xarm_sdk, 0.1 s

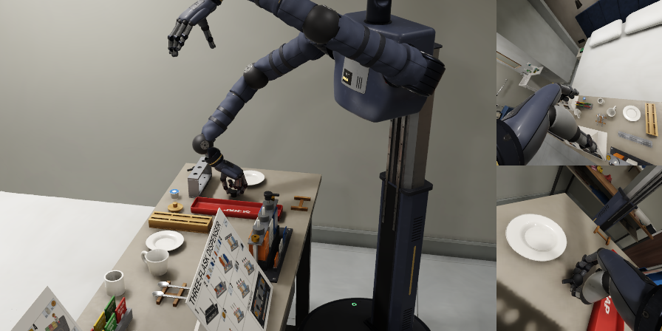R 347 -403 23, 0 -1 -100, -86 52 -1, 22, tips 15 29 124, 24 65 125, 6 66 125, -10 40 65, -22 39 59. L 590 -109 676, 0 0 -100, -100 0 0, 96, tips 15 12 123, 21 -106 124, 4 -106 125, -13 -107 122, -28 -104 102. Base. Camera 1231 1522 1183, -40 -80 -45, -89 45 -2
right.set_servo_cartesian([346.8, -403.4, 22.7, -179.7, -0.3, -121.2])
right.set_gripper_position(194)
right.move_thumb(15.1, 28.7, 123.6)
right.move_index(23.7, 65.2, 125.1)
right.move_middle(5.9, 65.9, 124.8)
right.move_ring(-9.9, 40.2, 65.1)
right.move_little(-21.6, 39.3, 58.6)
left.set_servo_cartesian([590.5, -109.2, 676.1, 180.0, 0.0, -90.0])
left.set_gripper_position(850)
left.move_thumb(15.0, 12.0, 123.1)
left.move_index(21.1, -105.7, 124.2)
left.move_middle(4.0, -106.2, 125.3)
left.move_ring(-12.6, -106.9, 121.5)
left.move_little(-28.2, -104.4, 102.2)
base.move(0.0, 0.0, 0.0)

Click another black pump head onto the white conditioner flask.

right.set_servo_cartesian([346.7, -403.3, 22.6, -179.7, -0.3, -121.2])
right.set_gripper_position(47)
right.move_thumb(16.6, 46.0, 118.7)
right.move_index(22.7, 55.6, 122.6)
right.move_middle(5.9, 56.9, 121.8)
right.move_ring(-9.9, 40.2, 62.6)
right.move_little(-20.5, 40.1, 55.6)
left.set_servo_cartesian([590.5, -109.6, 676.3, 180.1, 0.0, -90.0])
